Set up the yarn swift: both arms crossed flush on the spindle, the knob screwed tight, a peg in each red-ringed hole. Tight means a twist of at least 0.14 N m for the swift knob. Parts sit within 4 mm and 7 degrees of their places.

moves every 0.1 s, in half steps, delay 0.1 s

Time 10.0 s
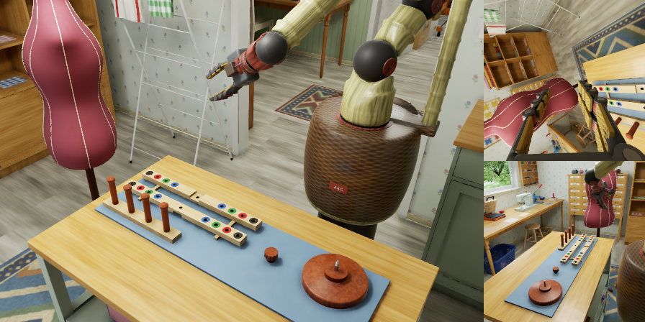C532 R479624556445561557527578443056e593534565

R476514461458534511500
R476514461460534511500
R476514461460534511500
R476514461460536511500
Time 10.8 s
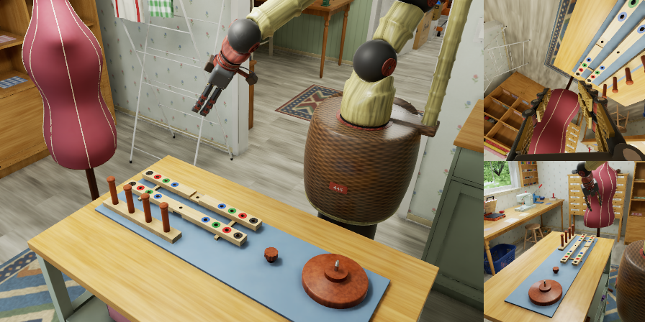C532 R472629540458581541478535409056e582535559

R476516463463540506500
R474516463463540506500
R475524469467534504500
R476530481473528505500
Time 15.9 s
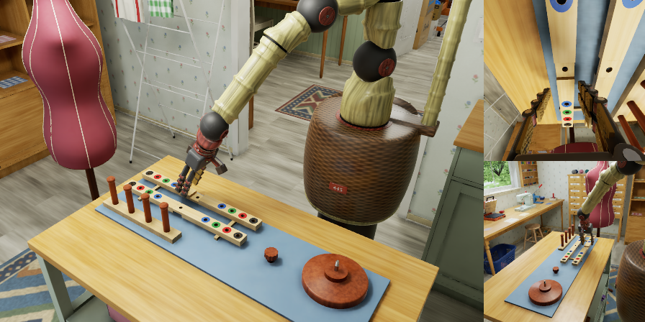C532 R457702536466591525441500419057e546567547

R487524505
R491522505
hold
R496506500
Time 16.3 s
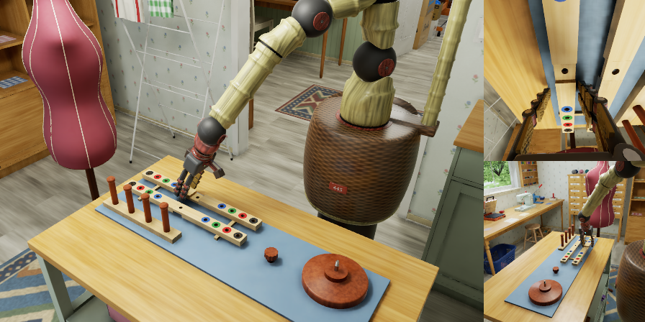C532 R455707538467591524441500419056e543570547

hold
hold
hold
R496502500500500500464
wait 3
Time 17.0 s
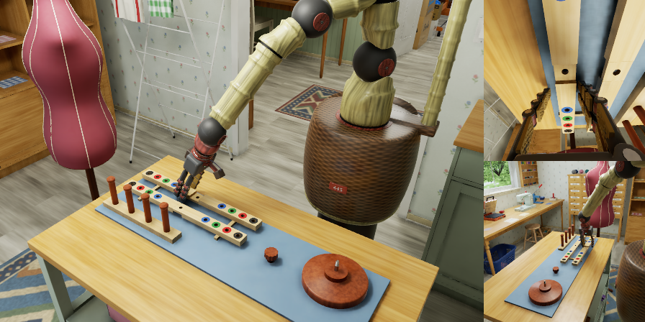C532 R455707538466591524441500419056e543571547

hold
hold
hold
R496502500
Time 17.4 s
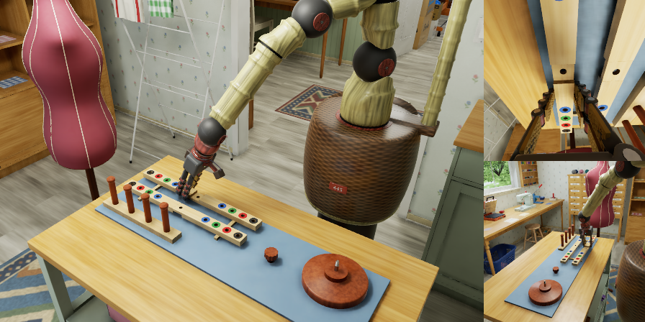C532 R455707538466591524441500419036e543571547

hold
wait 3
R496472500
R496440498
R501408490
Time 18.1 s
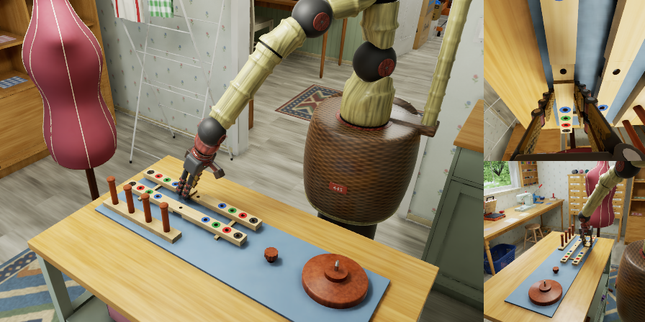C532 R455706538466591525441500419036e544570547

R516404482500502498500
R539418462500504498500
R561442443
R577466431500504498500
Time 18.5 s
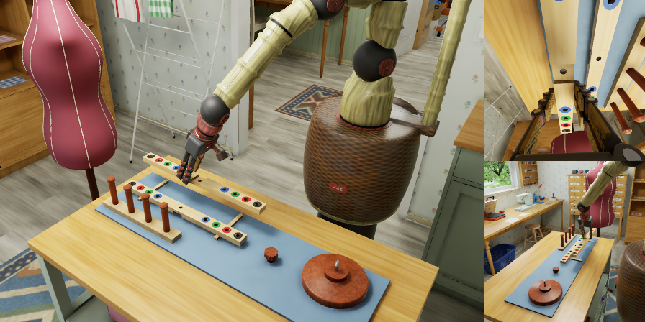C532 R459687534466591524441499420036e552558548

R581480425500504498500
R582490423500506498500
R583498425
R584498423498504496500
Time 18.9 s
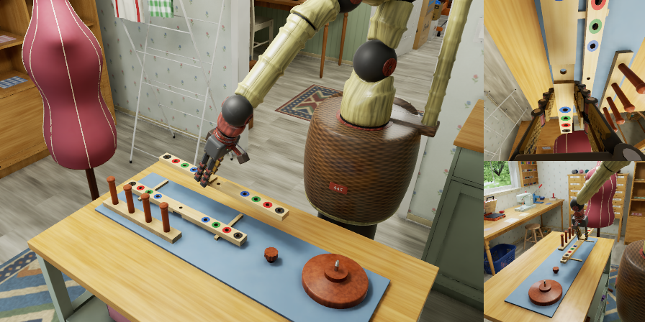C532 R476682520466590526438500421036e562553545

R586500424498504496500
R584498423498504498500
R583500425498504498500
R584500423498504498500
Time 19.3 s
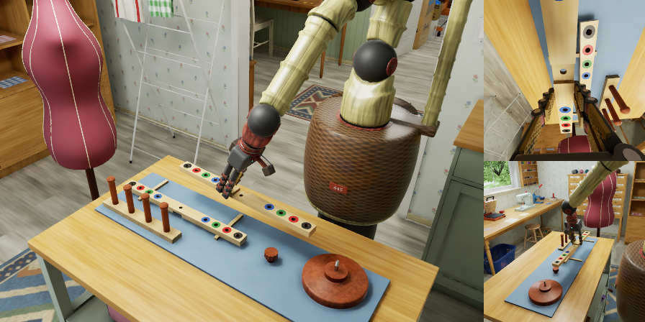C532 R493681505467590527436500423036e570552541

R584500423498504496500
R584498423498504498500
R584498421498504498500
R586498424500504498500
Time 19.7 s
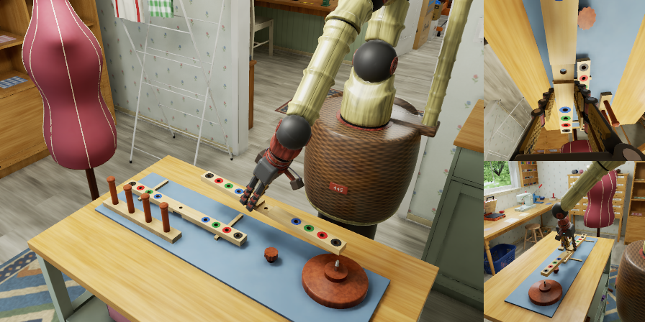C532 R510681490468591528434500425035e575551536

R586500424500504496500
R586500424498506498500
R584498423
R584500423498504498500
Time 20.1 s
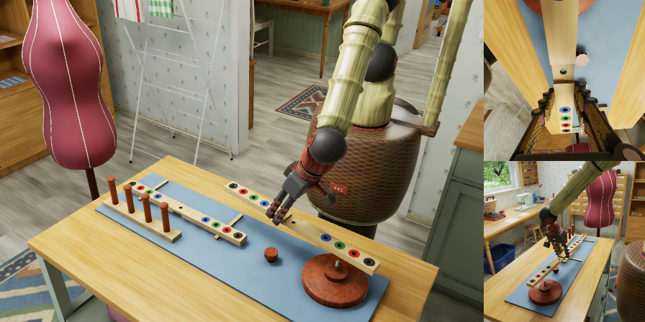C532 R530680473469590529431500427035e581552527

R584502423498504496500
R581508427
R574514434498504498500
R552524454
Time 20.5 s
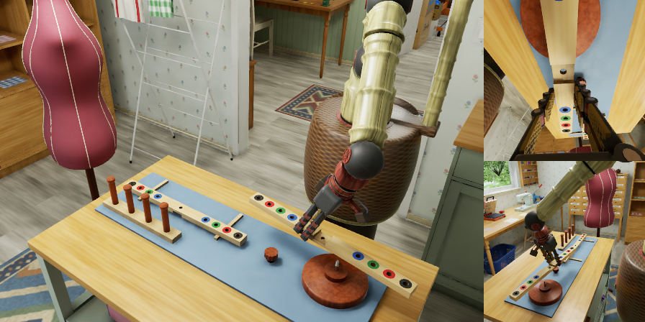C532 R545681460470591530430500429035e584554520

R527534475
R507530491
R500516496
hold
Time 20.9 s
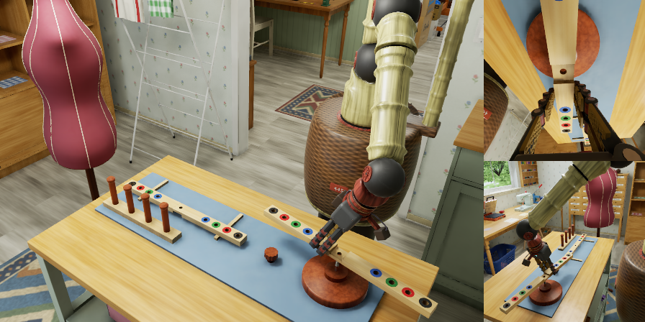C532 R552686454470591530429500430035e586558514

hold
hold
hold
Re502474462
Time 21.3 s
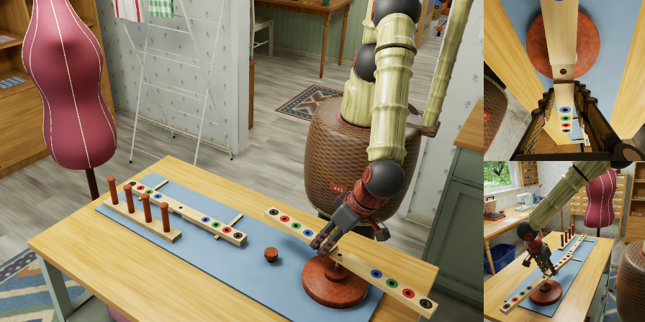C532 R553686453470591529429500430035e586558513

hold
hold
hold
hold
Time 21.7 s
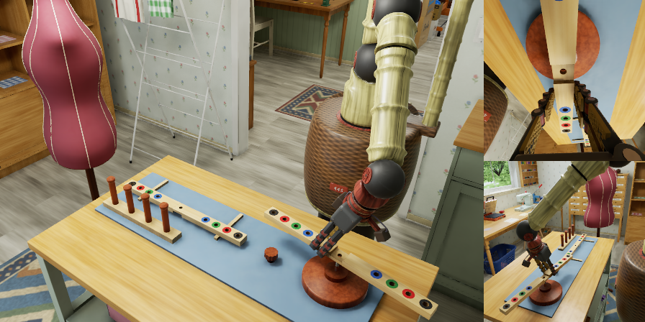C532 R553686453470591529429500430035e586557512

hold
hold
R498500500
hold
R500500500
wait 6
R496502502
R494504501
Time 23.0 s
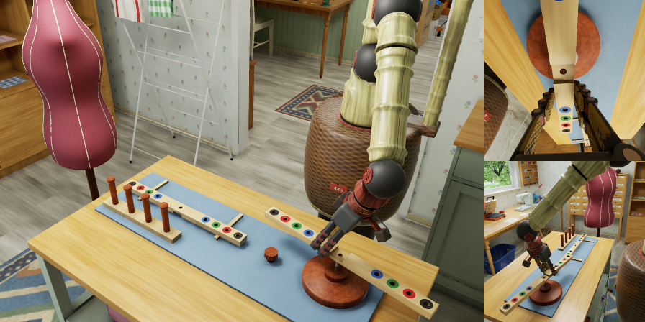C532 R553686453470591529429500430035e586557513

R492508501
R492510501
R492512501
R494510499
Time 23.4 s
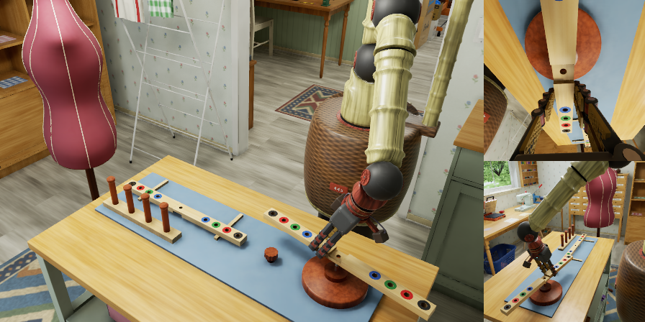C532 R552688454470591530429500430035e586558512

R496510500
R498510500
R498512500
R498512500498500498500
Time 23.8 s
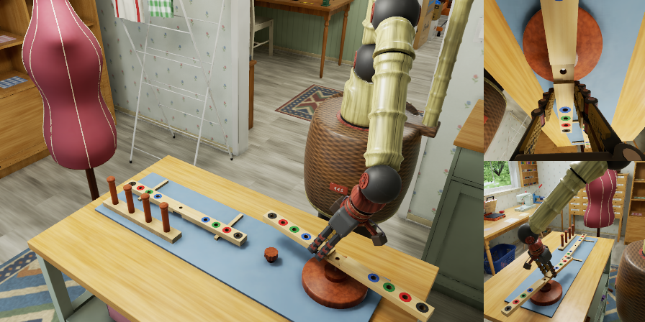C532 R552690454470591530429500430035e585559511

R498512500
R496512500
R496512500
R496512500
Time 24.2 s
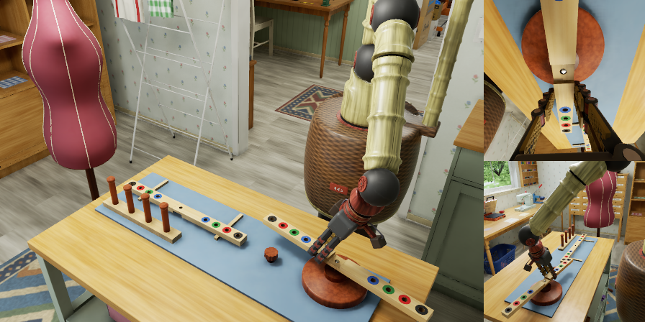C532 R552693454471591529429500430035e585560511

R498512500
R498512500
R496512500
R496512500
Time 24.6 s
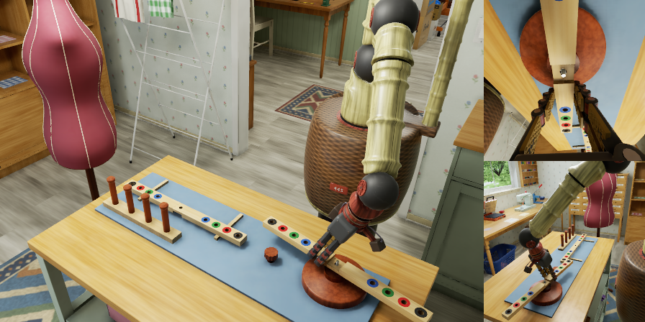C532 R552695454471591529429500430036e585562510

R498512500
R498512502
R496510500
hold
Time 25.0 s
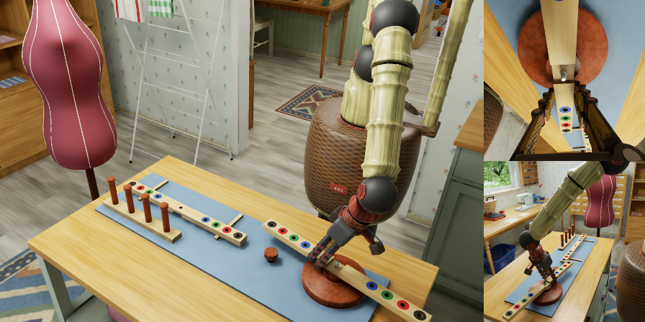C532 R552698454471591529429500430036e585563509

R496502500e506488468
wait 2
R496502500500500500520
hold
Re506488470
Re506488470
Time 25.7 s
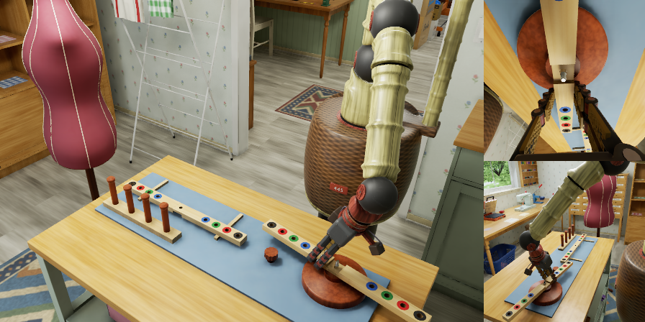C532 R552698454471591529429500429036e585563509

Re505492474
Re508498481
R498500502
Re508500483
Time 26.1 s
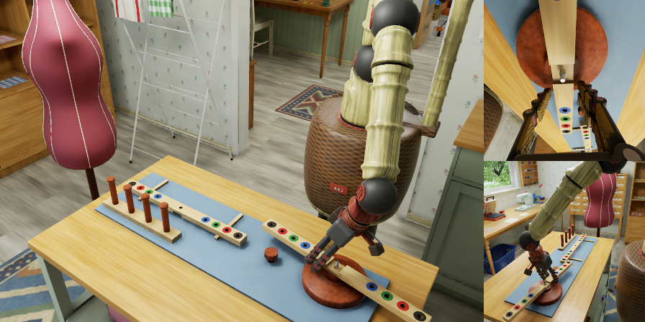C532 R552698454471591529429500430056e584562507

hold
hold
hold
R498502500
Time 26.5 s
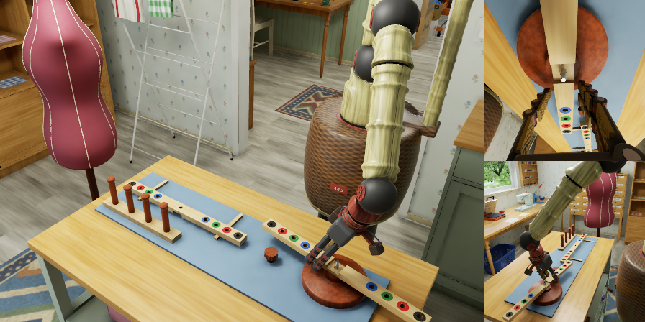C532 R552698454471591529429500430056e584561507

hold
R498496500
R496468500
R490442503
R463432520500498500500
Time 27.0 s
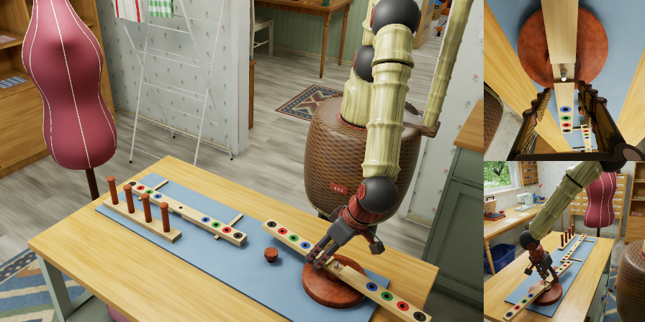C532 R552696454471591529429500429056e584560508

R433444540502498500500
R409464554502496500500
R399482556502496500500
R396496560502496500500
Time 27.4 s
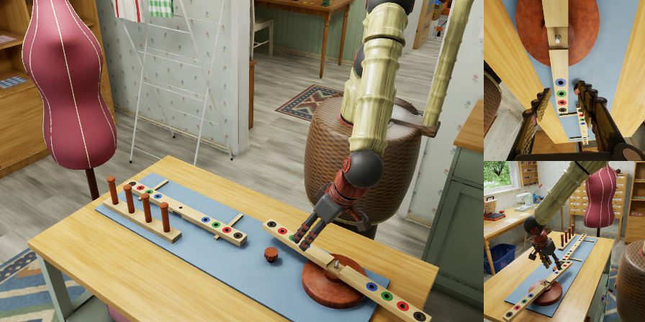C532 R541684461470591528430499428056e581552516

R396500560502496502500
R398504560502496502500
R396504560502494502500
R396504560
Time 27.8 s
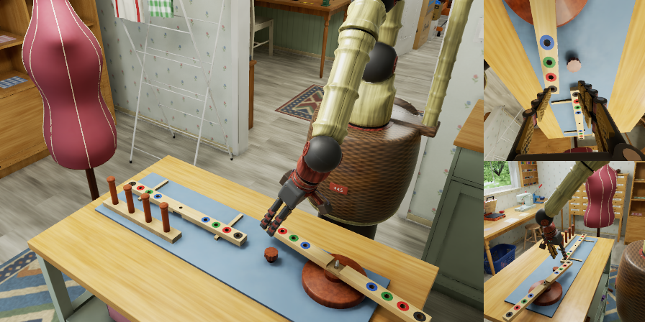C532 R521684473470591528432500426056e573550522

R396504560502496502500
R396504560502496502500
R396504560502494502500
R396504560500494502500
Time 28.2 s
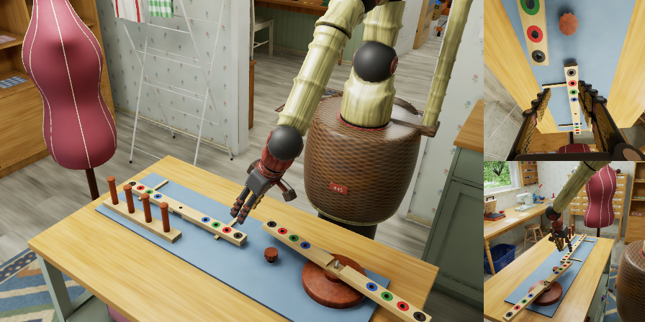C532 R501684486469591527435500424056e565550526

R396506562500494502500
R394504560
R394504560502496502500
R396508558502494502500
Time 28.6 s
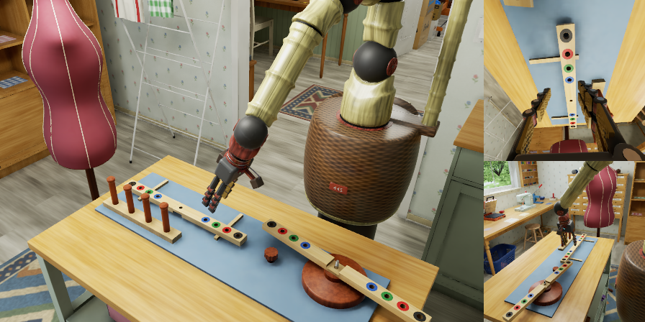C532 R480684498468591526437500422056e556551531

R398510560502494502500
R400510559
R407514553502496502500
R427526542
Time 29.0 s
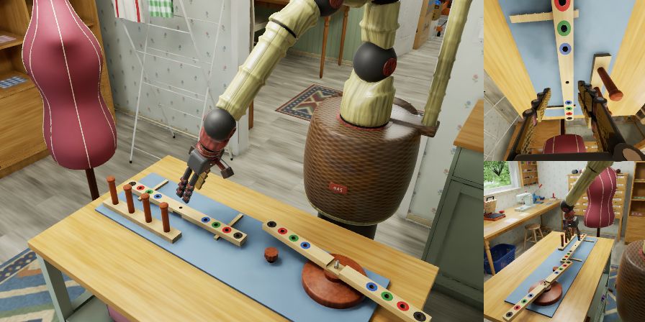C532 R461686511467591525440500420056e545554534

R448536528
R472528513500498502500
hold
hold
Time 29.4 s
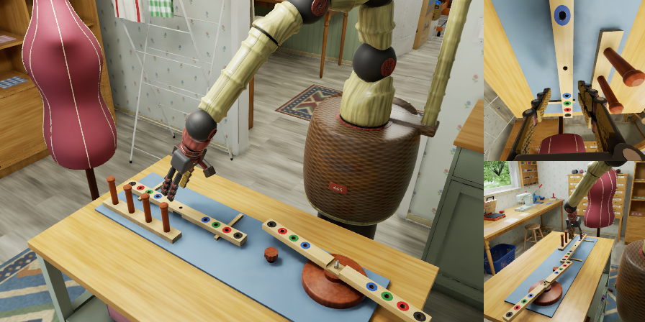C532 R450691517466591525441500419056e538559536

hold
hold
hold
Re516502498
R496504498
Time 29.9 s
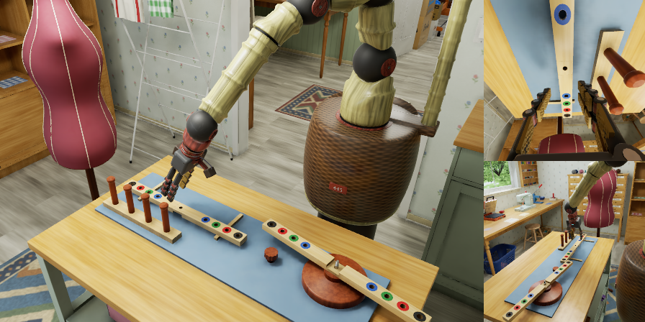C532 R450691517465590525441500419056e538559536

R496504498
R496504498
hold
hold
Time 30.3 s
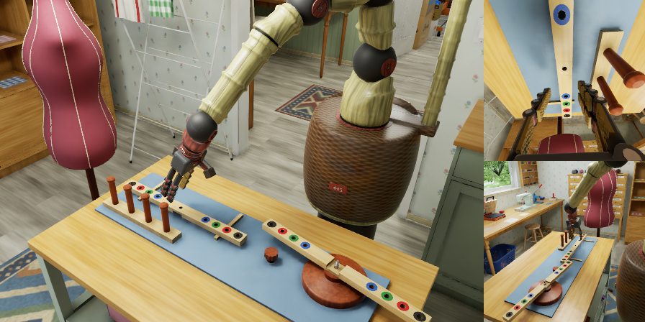C532 R450691517465590525441500419056e538559536

hold
R487524505
R477546509
R474558513
R475550511
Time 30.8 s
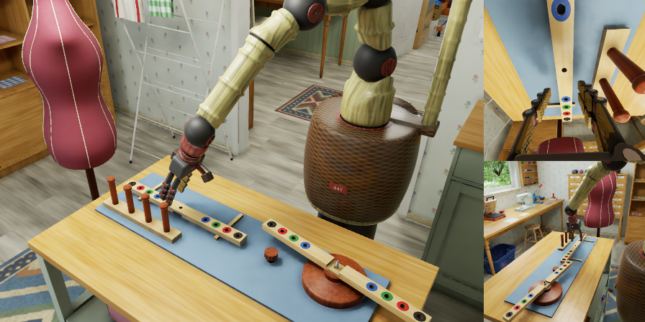C532 R447697518465590525441500419056e536563536

R481540510500500500500
R485534508
R487528507
R489526505
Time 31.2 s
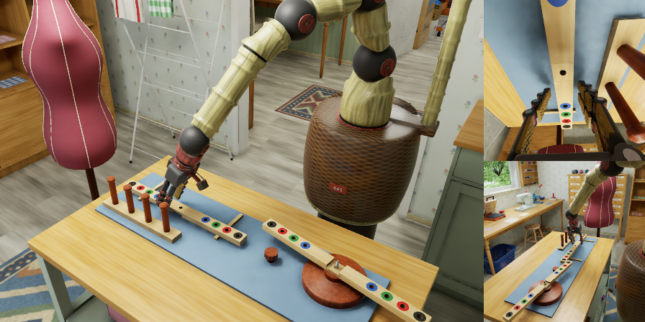C532 R444704520466590525441500419056e531569535

hold
hold
R498502500
hold
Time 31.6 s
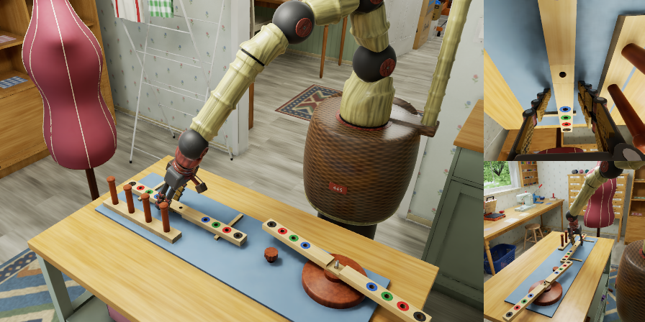C532 R443706521465590525441500419056e530571535

hold
hold
R496502500500500500464
hold
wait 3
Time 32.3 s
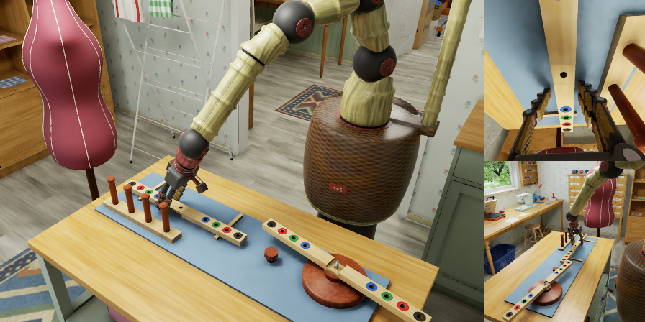C532 R443707521465590525441500419055e530571535

hold
hold
hold
hold
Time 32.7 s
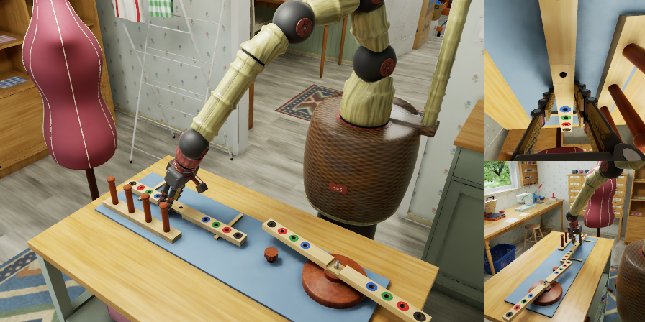C532 R443707521465590525441500419036e530571535

hold
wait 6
R498470500
R496434500500498500500
R494398497500490500500
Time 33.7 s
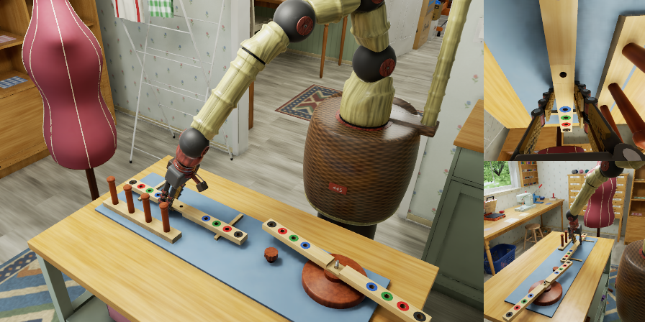C532 R443703521465590525441500419036e531570536

R498386498500484498500
R505382491500476498500
R516386480500472498500
R543408461500470498500
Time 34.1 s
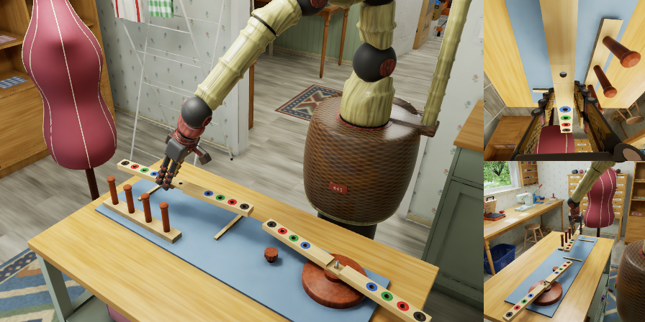C532 R445681520462590520453499412035e538554540

R565432443502470498500
R583462431502470498500e584454502
R587482426500470498500e578468501
R593502426498470498500e573478499
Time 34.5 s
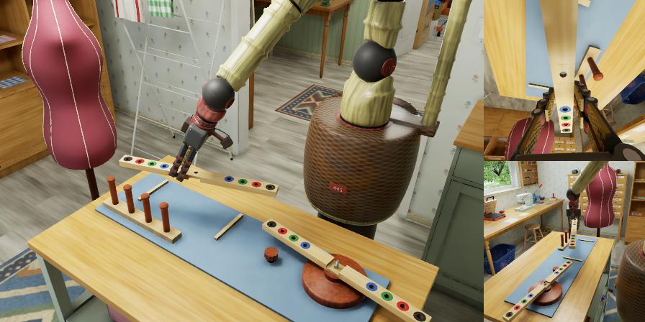C532 R459668509458590512473500404035e552542541

R592508424498468498500e565480498
R593516426500468496500e559484495
R594516424500468498500e557488493
R594516424500470498500e553490496
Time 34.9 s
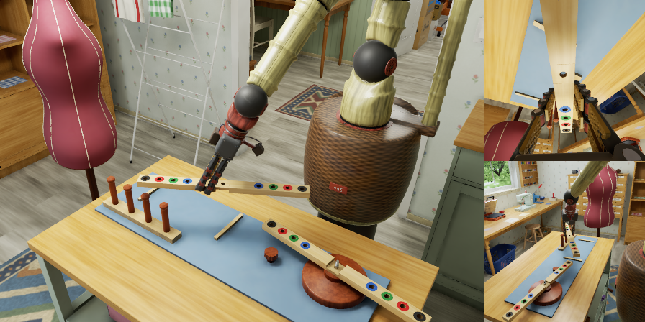C532 R478670494457590503494501400035e563539541

R594514422498470498500e551492496
R594514424498468496500e547494495
R594516424498468496500
R594516424500468498500
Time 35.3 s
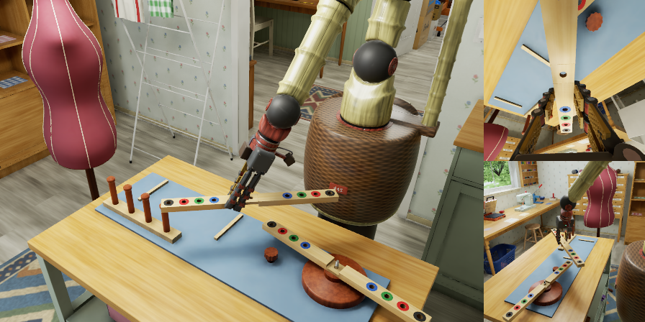C532 R497673479457590494515501401035e572538539

R594516422498468498500
R594514422498468498500
R596516425498468498500
R596514425500468498500
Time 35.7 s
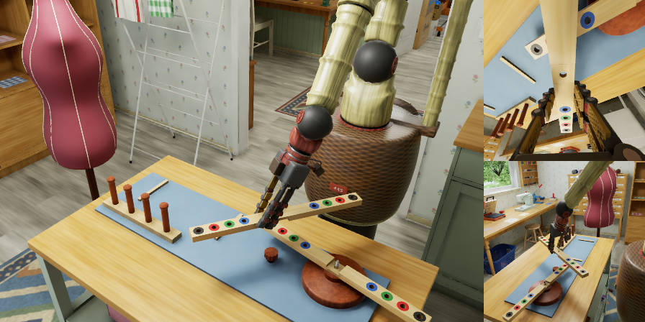C532 R516676464459590485536501407035e578539537

R594514424500468498500
R594514424500468496500
R594518424498468496500
R591520426498470498500
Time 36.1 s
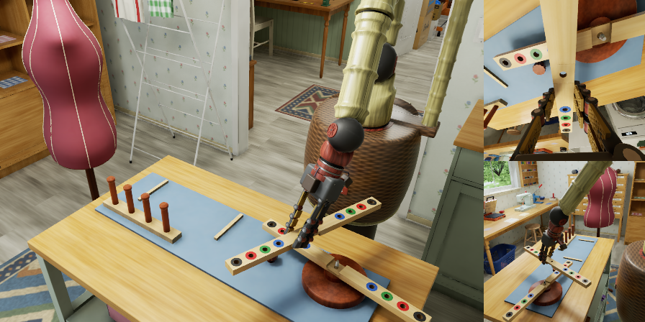C532 R536679450463590477555501417035e583540533

R584526433498470498500
R558534454498478498500
R531540475500486498500
R511532489
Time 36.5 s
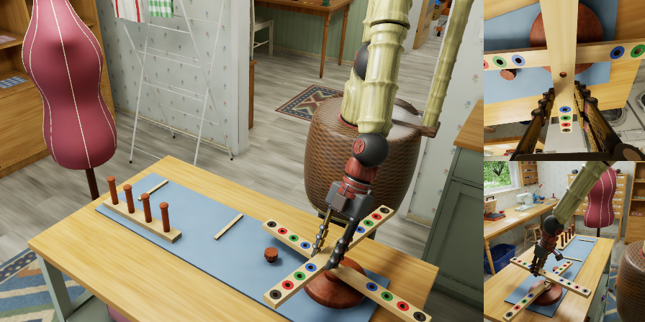C532 R550685439468590471568501427035e586544526

R503516494500496498500e506512485
Re505504489
hold
hold
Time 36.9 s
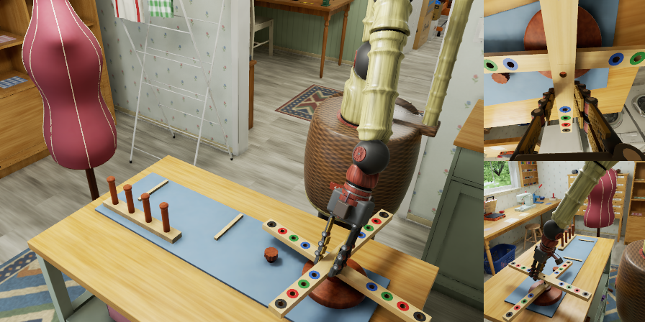C532 R552688437469590470570500429035e586546524

hold
hold
hold
hold
R496498500
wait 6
R498502500
R496506500500500498500
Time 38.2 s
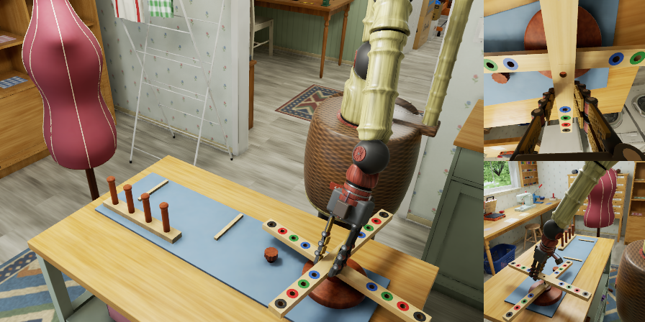C532 R552688437469590470570500429035e586546524

R496510500
R496512500
R498512500500498498500
R498512500
